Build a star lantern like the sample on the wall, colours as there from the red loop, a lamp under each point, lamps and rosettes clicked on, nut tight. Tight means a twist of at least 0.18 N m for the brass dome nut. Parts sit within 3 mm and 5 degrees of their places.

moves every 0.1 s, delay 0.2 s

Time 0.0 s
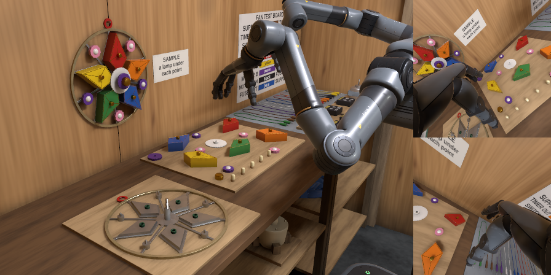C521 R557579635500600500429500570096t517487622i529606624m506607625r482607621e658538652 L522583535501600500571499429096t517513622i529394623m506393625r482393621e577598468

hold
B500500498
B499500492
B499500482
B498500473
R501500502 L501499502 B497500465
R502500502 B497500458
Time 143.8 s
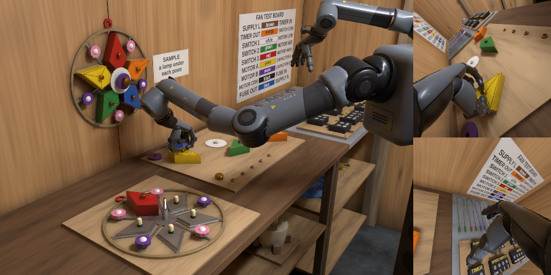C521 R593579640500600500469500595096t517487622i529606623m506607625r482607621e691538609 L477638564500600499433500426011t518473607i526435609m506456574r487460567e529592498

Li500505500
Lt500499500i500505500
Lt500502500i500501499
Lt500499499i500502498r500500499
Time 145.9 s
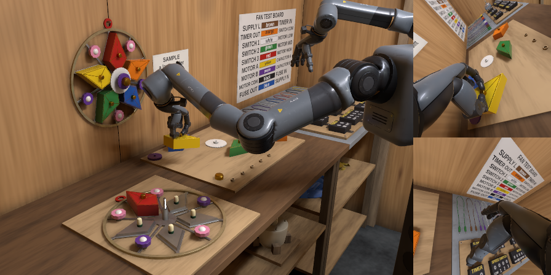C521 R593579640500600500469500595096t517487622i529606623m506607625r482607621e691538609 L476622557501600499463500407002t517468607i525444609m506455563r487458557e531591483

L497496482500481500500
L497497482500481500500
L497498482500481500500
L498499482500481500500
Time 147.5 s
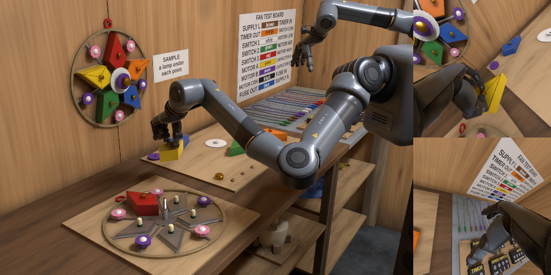C521 R593579640500600500469500595096t517487622i529606623m506607625r482607621e691538609 L470619527500600502570501429002t517468607i525444609m506455563r487458557e552603458

L497500483500481500500
L497501482500481500500
L498500482499482500500
L498500482499481500500
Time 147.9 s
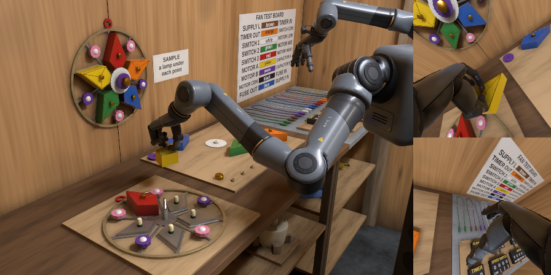C521 R594579640500600500469500595096t517487622i529606623m506607625r482607621e691538609 L468619519499600502588502452002t517468607i525444609m506455563r487458557e556606457

L498500483499481500500
L497500483500481500500
L497500483500481500500e502501500
L498500482500481500500
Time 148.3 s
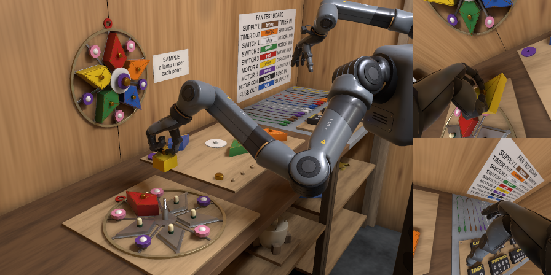C521 R594579640500600500469500595096t517487622i529606623m506607625r482607621e691538609 L467619511498600501598502479002t517468607i525444609m506455563r487458557e558607457

L498499482499481501500
L498500483499481500500
L497500483499481500500
L497500483500481500500
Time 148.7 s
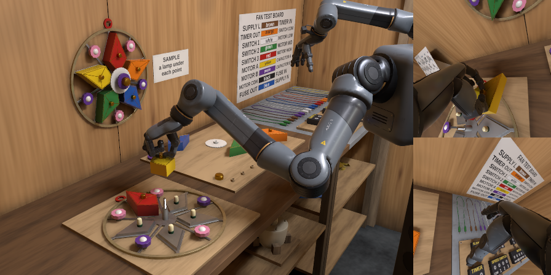C521 R594579640500600500469500595096t517487622i529606623m506607625r482607621e691538609 L465619504497600501600503508002t517468607i525444609m506455563r487458557e559608458

L498500483500481500500
L498500483499482500500
L497500482499482500500
L497500483499481500500e493498504
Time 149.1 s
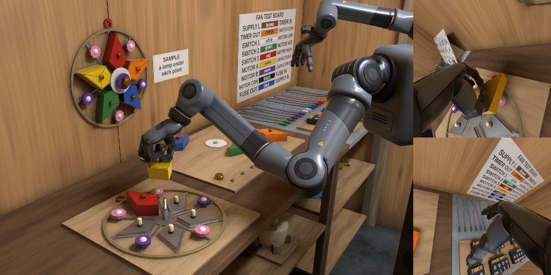C521 R593579640500600500469500595096t517487622i529606623m506607625r482607621e691538609 L464619496497600500593502536002t517468607i525444609m506455563r487458557e558609460

L498500483500481500500
L498500482500481500500
L497499483499481500500
L497499483499481500500t503494498r500499499
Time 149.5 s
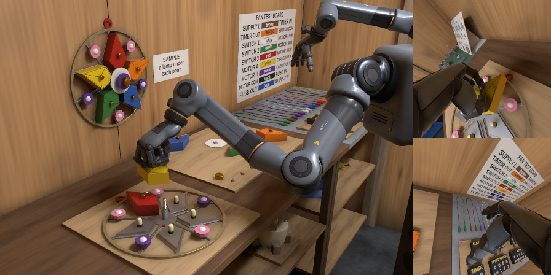C521 R593579640500600500469500595096t517487622i529606623m506607625r482607621e691538609 L462619488497600499579503561002t517468607i525444609m506455563r487458557e555609463

L497500483499481500500
L497500483499481500500
L498500483500481500500
L498501483500481500500e490495505
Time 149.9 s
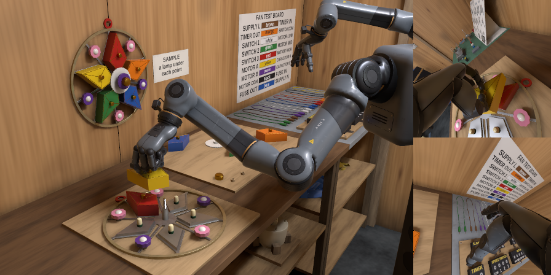C521 R593579640500600500469500595096t517487622i529606623m506607625r482607621e691538609 L460619481497600498559503581002t518468607i525444609m506455563r486457556e551609466

L497501483499482500500e490494505
L497501482499482500500e489502521
L497501483500482500500e488509539
L498504485500481500500e487507541
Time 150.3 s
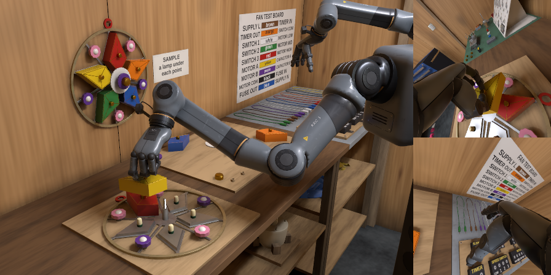C521 R594579640500600500469500595096t517487622i529606623m506607625r482607621e691538609 L459619473498600497533504594002t518468607i525444609m506455563r486457556e547607470

L498506485499481499500e487499531
L498507484499481499500e486494523
L498507484499482500500e486491520
L498508486499482500500e486489520
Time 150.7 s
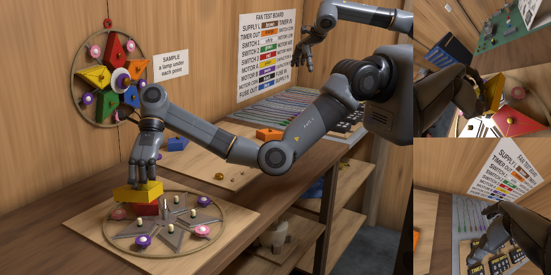C521 R593579640500600500469500595096t517487622i529606623m506607625r482607621e691538609 L457620466499600497505503600002t518468607i525444609m506455563r486457556e542609485

L498510488499482500500e486487520
L499508493499489500500e491491513
L500503498499496500500e497497504
hold
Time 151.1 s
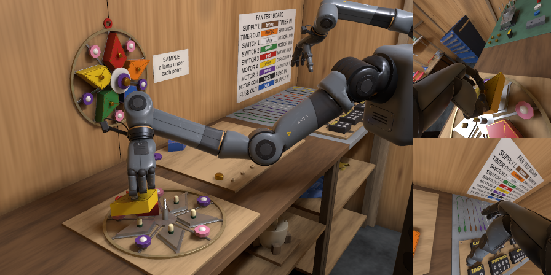C521 R593579640500600500469500595096t517487622i529606623m506607625r482607621e691538609 L456623460500600496481504598002t518468607i525444609m506455563r486457556e536604494

L500499500
L500500500
L500505499500498500500t501495498i500506496
L500511498500495500500
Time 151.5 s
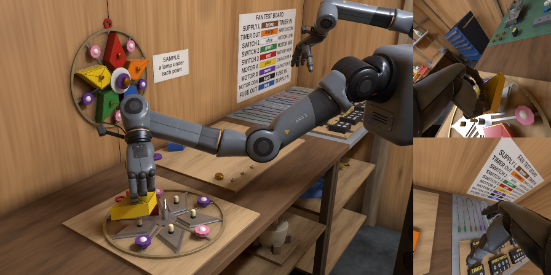C521 R594579640500600500469500595096t517487622i529606623m506607625r482607621e691538609 L456625458500600495473505596002t518468607i525444609m506455563r486457556e535603495

L499509498
hold
hold
L501499500
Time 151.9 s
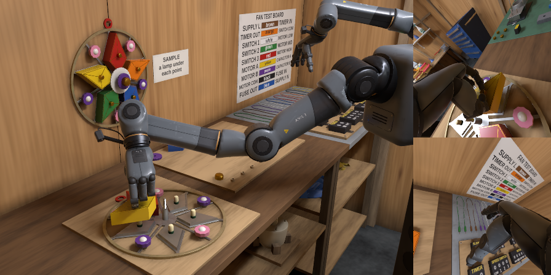C521 R593579640500600500469500595096t517487622i529606623m506607625r482607621e691538609 L456628458501600495469505595002t518468607i525444609m506455563r486457556e535602496

hold
hold
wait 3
L500506500499502500500
L500513499499504500500
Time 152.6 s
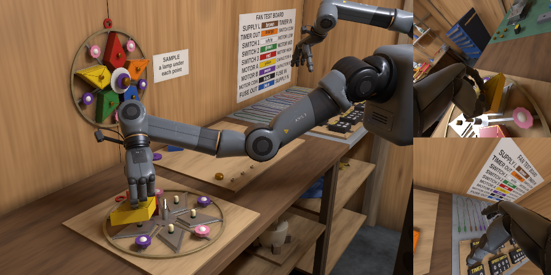C521 R593579640500600500469500595096t517487622i529606623m506607625r482607621e691538609 L456628458501600495469505595002t518468607i525444609m506455563r486457556e535602495

L500516499499504500500
L500516500499504500500
L500514500
L500511500
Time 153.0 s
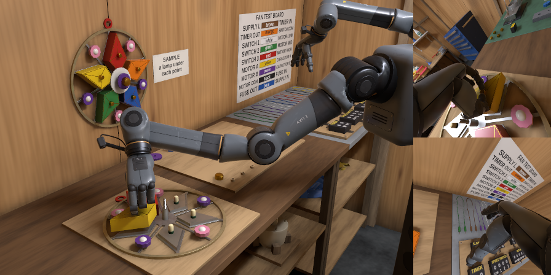C521 R593579640500600500469500595096t517487622i529606623m506607625r482607621e691538609 L456633457501600494474506596002t518468607i525444609m506455563r486457556e537605495

L500507500
hold
hold
Lt500497499i500503498
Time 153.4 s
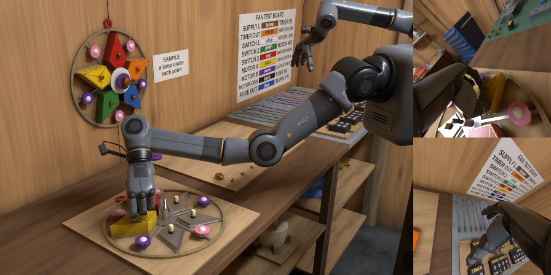C521 R594579640500600500469500595096t517487622i529606623m506607625r482607621e691538609 L456637457500600493476506597002t518468607i525444609m506455563r486457556e538606495

L501499500t500499500i500501500
Lt500501500i500499500
Lt500502500i500498500
Lt500503500i500498500
Lt500503500i500497500
Lt500505500i500493500m500501504r500501504
Lt500502501m500500506r500503506
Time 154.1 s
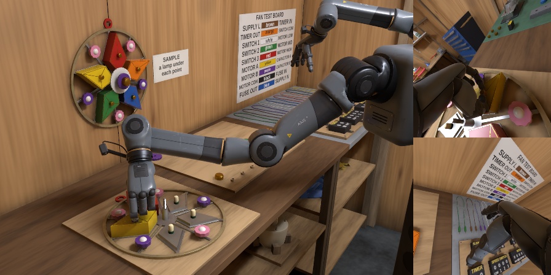C521 R594579640500600500469500595096t517487622i529606623m506607625r482607621e691538609 L456637457501600494476506597005t517470607i525442609m506455563r486457556e538606495

Lm500500506r500502507
L500499500t500499500i500498500m500500506r500501506
R500495500e500495500 L500495500t500499500m500500505r500500504e500494500
R500487500e500487500 L500487500m500500504r500500503e500486500
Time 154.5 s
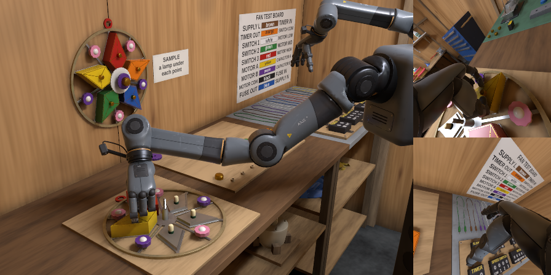C521 R593579640500600500469500595096t517487622i529606623m506607625r482607621e691538609 L456637457501600494476506597012t517474608i526435609m506456569r487460562e538606495

R501479500e500480500 L500479500e500480500
R501475499e500477500 L500475500e499478500
R500474500e500477499 L500474500m500500501e499478500
R500478500e500479500 L500478500e500480500
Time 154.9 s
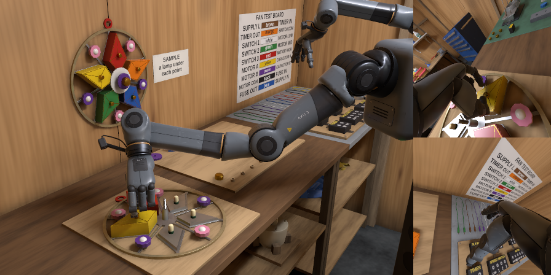C521 R593574640500600500469500595096t517487622i529606623m506607625r482607621e691533609 L456632458501600493476506597011t517473608i526434609m506456574r487460566e538601495

R500485500e500482501 L500485500e501481500
Re501490501 Le501488500
hold
hold
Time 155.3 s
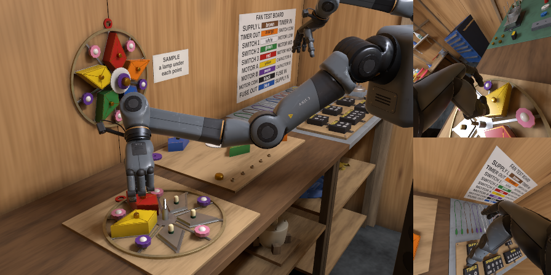C521 R593564640500600500469500595096t517487622i529606623m506607625r482607621e691524609 L456622458500600494476506597011t517473608i526434609m506456575r487460566e538592495

hold
hold
L502498511500505500500
L503498523500511500500
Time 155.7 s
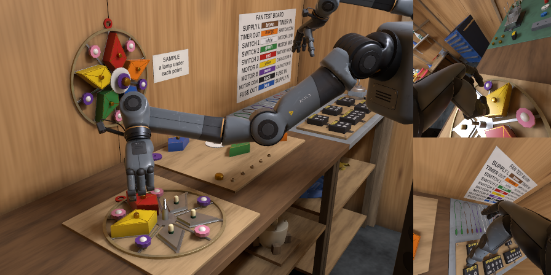C521 R593564640500600500469500595096t517487622i529606623m506607625r482607621e691523609 L456622458501600493476506597011t517473608i526434609m506456575r487460566e538591495

L503499533500515500500
L503499538501517500500
L503500540501518500500
L503500540501518500500
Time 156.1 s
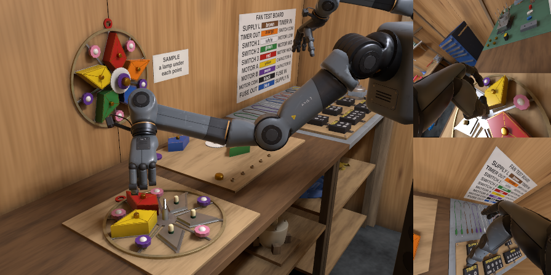C521 R593564640500600500469500595096t517487622i529606623m506607625r482607621e691523609 L457622466500600493489506599011t517473608i526434609m506456575r487460566e542596497

L503500539501518500500
L503499540501518500500
L503499540501518500500
L503499540501518500500
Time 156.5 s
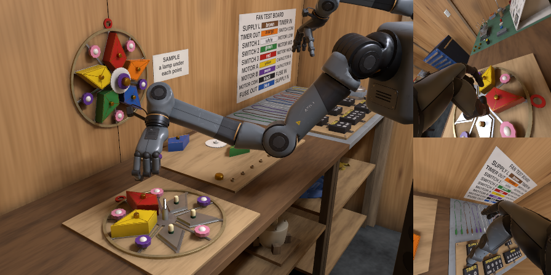C521 R594564640500600500469500595096t517487622i529606623m506607625r482607621e691523609 L459622484498600495517506598011t517473608i526434609m506456575r487460566e549603501

L503500540501518499500
L503500539501518499500
L503500539501518500500e508505503
L503500540501518500500e507504502
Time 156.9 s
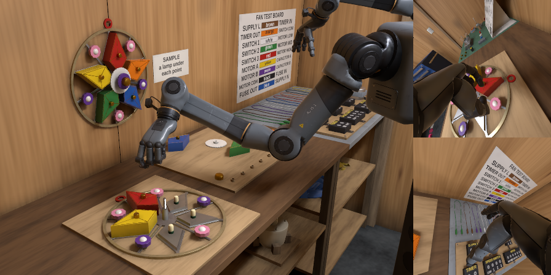C521 R594564640500600500469500595096t517487622i529606623m506607625r482607621e691523609 L461622501497600496543505590011t517473608i526434609m506456575r487460566e555606505

L502499539500518500500
L503499539501518500500
L503500540501518499500
L503500540501518499500
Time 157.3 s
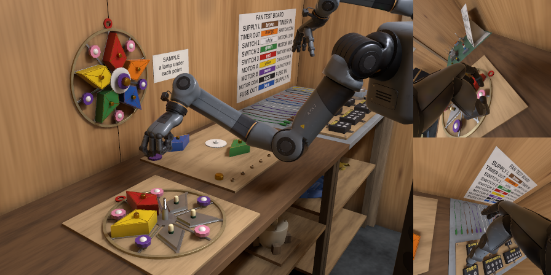C521 R594564640500600500469500595096t517487622i529606623m506607625r482607621e691523609 L462622517497600497563504577011t517473608i526434609m506456575r487460566e558608506

L502499539501518500500
L503499539501518500500
L503500540500518500500
L503500540500518500500
